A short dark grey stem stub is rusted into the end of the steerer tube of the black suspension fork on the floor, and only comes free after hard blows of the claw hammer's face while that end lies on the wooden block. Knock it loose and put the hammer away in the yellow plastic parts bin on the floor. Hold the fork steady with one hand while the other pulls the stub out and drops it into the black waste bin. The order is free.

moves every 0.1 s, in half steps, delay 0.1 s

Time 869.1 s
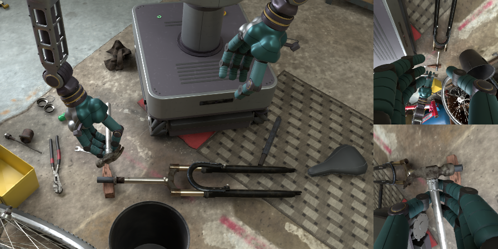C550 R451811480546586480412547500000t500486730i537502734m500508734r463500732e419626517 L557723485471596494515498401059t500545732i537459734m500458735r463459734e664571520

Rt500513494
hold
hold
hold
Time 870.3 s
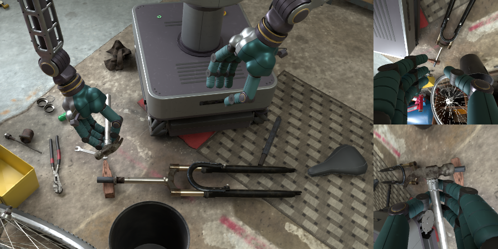C550 R451797480547586479412548501000t500486730i537502734m500509734r463499732e409612516 L547726478463593504538518409041t500537732i537467735m500468735r463467735e659580517

R511444500i500492496 L461514473519470512500t500495500i500506500m500506500r500506500e485562505
R513446499499500497500 L459512473519468512500t500495500i500506500m500506500r500506500e481558503
R515448500499502497500 L461514473520468510500t500495500i500506500m500506500r500506500e480556502
R519450501499502497500 L460512471517468511500t500495500i500506500m500506500r500506500
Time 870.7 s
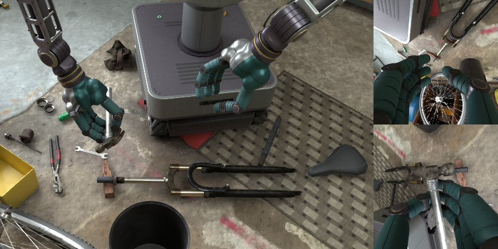C550 R453787480547586479412548501000t500486730i537502734m500509734r463499732e404602516 L538730473455589509554535423029t500531732i537474735m500474735r463474735e655591517

R523452503499502497500 L459514473517470511500t500495500i500506500m500506500r500506500
R529454503499504497500 L459514473517470511500t500495500i500506500m500506500r500506500
R531458504499504497500e485484511 L460514475520468510500t500495501i500506500m500506500r500506500
R534460505499506497500e481490520 L459514474520468510500t500495500i500506499m500506499r500506499
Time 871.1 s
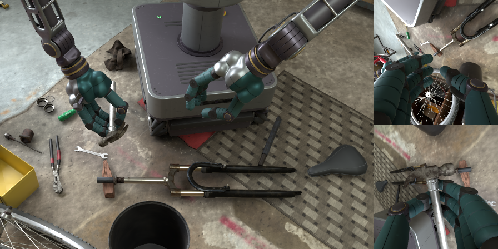C550 R457778480546586478412548504000t500486730i537502733m500509734r463499732e398595519 L529733467446583512565550443016t500526732i537481735m500481735r463481735e650602517

R535460504497506497500e471500540 L459514473517468511500t500495500i500506500m500506500r500506500
R540462508496506498500e459516568 L459514474517468511500t500494500i500506500m500506500r500506500
R545464507496508498500e452536597 L460514475518468509500t500495500i500505500r500505500
R549466507497508497500e454554622 L460514475518468509500t500495500
